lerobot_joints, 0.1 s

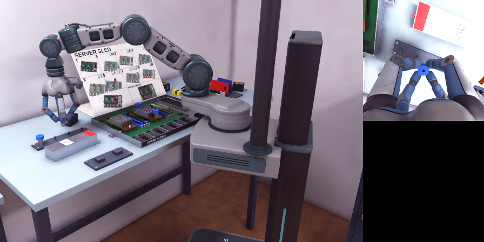R joints 24 -51 46 61 1 73 -16, 655 162 90, 0 0 -100, 74 68 0, 23, tips 0 -21 156, 21 0 157, 0 21 157, -21 0 157. Torso joints 581. Base. Camera -149 1161 584, 30 -87 -39, -95 -32 0
{"j1.pos": 23.5, "j2.pos": -51.0, "j3.pos": 45.8, "j4.pos": 60.8, "j5.pos": 0.8, "j6.pos": 73.3, "j7.pos": -15.9, "grip.pos": 14, "thumb_x.pos": 0.0, "thumb_y.pos": -21.2, "thumb_z.pos": 156.3, "index_x.pos": 21.1, "index_y.pos": 0.0, "index_z.pos": 157.0, "middle_x.pos": 0.0, "middle_y.pos": 20.7, "middle_z.pos": 157.3, "ring_x.pos": -20.7, "ring_y.pos": 0.0, "ring_z.pos": 157.2, "t1.pos": 580.8, "forward.pos": 0.0, "left.pos": 0.0, "turn_left.pos": 0.0}

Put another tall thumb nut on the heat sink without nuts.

{"j1.pos": 29.9, "j2.pos": -56.2, "j3.pos": 41.3, "j4.pos": 66.8, "j5.pos": -0.4, "j6.pos": 72.1, "j7.pos": -36.4, "grip.pos": 5, "thumb_x.pos": 0.0, "thumb_y.pos": -13.2, "thumb_z.pos": 152.6, "index_x.pos": 6.0, "index_y.pos": 0.0, "index_z.pos": 149.7, "middle_x.pos": 0.0, "middle_y.pos": 5.6, "middle_z.pos": 149.9, "ring_x.pos": -5.7, "ring_y.pos": 0.0, "ring_z.pos": 149.9, "t1.pos": 580.8, "forward.pos": 0.0, "left.pos": 0.0, "turn_left.pos": 0.0}
